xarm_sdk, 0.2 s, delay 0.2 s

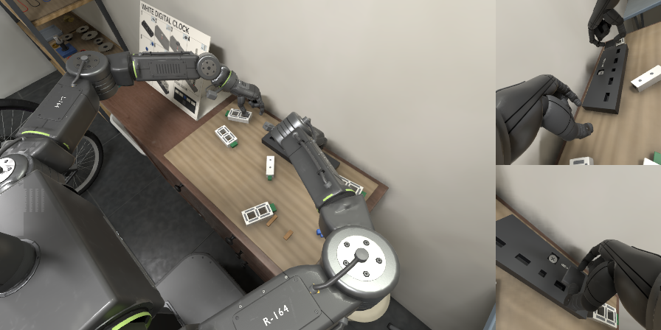R 622 -58 95, -1 0 -100, 100 -2 -1, 15, tips 14 20 91, 14 57 93, 5 38 53, -9 35 47, -18 35 43. L 621 152 108, -2 -20 -98, -68 72 -14, 20, tips 12 -17 104, 13 -62 105, 5 -36 62, -8 -34 56, -18 -33 50. Base. Camera 244 -268 696, 32 42 -85, 70 -71 -9
right.set_servo_cartesian([622.1, -58.3, 95.2, -179.2, -0.1, 88.9])
right.set_gripper_position(162)
right.move_thumb(14.1, 19.5, 91.2)
right.move_index(14.1, 56.9, 92.5)
right.move_middle(5.0, 38.2, 52.9)
right.move_ring(-8.8, 35.3, 47.3)
right.move_little(-18.3, 35.1, 43.1)
left.set_servo_cartesian([621.1, 151.8, 108.0, -172.0, -8.5, -138.1])
left.set_gripper_position(207)
left.move_thumb(12.5, -16.9, 104.2)
left.move_index(13.1, -61.9, 105.0)
left.move_middle(5.3, -36.4, 62.4)
left.move_ring(-8.4, -33.5, 55.5)
left.move_little(-18.1, -32.9, 50.1)
base.move(0.0, 0.0, 0.0)

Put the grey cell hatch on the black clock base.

right.set_servo_cartesian([667.2, -22.9, 54.2, -179.9, 0.0, 89.8])
right.set_gripper_position(0)
right.move_thumb(14.3, 29.6, 86.9)
right.move_index(16.1, 45.0, 87.4)
right.move_middle(5.0, 37.8, 53.6)
right.move_ring(-8.4, 35.0, 47.9)
right.move_little(-17.9, 35.1, 43.1)
left.set_servo_cartesian([621.2, 151.9, 108.0, -171.9, -8.5, -138.1])
left.set_gripper_position(208)
left.move_thumb(12.6, -17.1, 104.4)
left.move_index(13.0, -62.1, 105.1)
left.move_middle(5.3, -36.4, 62.7)
left.move_ring(-8.7, -34.3, 55.5)
left.move_little(-17.3, -32.8, 49.6)
